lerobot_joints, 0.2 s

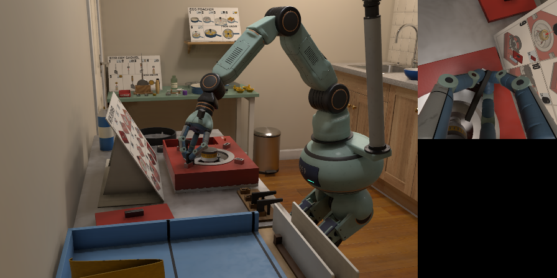R joints -9 23 100 58 23 9, 591 181 108, 47 42 -78, 65 -76 -3, 2, tips 0 -12 146, 5 5 145, -5 5 145. Torso joints 180. Base. Camera 917 1371 535, -30 -91 -29, -95 31 0
{"j1.pos": -8.8, "j2.pos": 23.2, "j3.pos": 99.7, "j4.pos": 57.5, "j5.pos": 22.6, "j6.pos": 8.8, "grip.pos": 1, "thumb_x.pos": 0.0, "thumb_y.pos": -12.4, "thumb_z.pos": 146.2, "index_x.pos": 5.4, "index_y.pos": 4.7, "index_z.pos": 145.4, "middle_x.pos": -5.1, "middle_y.pos": 4.7, "middle_z.pos": 145.2, "t1.pos": 180.0, "forward.pos": 0.0, "left.pos": 0.0, "turn_left.pos": 0.0}

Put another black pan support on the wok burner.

{"j1.pos": -8.8, "j2.pos": 23.2, "j3.pos": 99.8, "j4.pos": 57.8, "j5.pos": 22.5, "j6.pos": 8.6, "grip.pos": 12, "thumb_x.pos": 0.0, "thumb_y.pos": 8.8, "thumb_z.pos": 133.7, "index_x.pos": -17.5, "index_y.pos": -10.3, "index_z.pos": 126.4, "middle_x.pos": 17.6, "middle_y.pos": -10.4, "middle_z.pos": 126.3, "t1.pos": 180.0, "forward.pos": 0.0, "left.pos": -0.1, "turn_left.pos": 0.0}
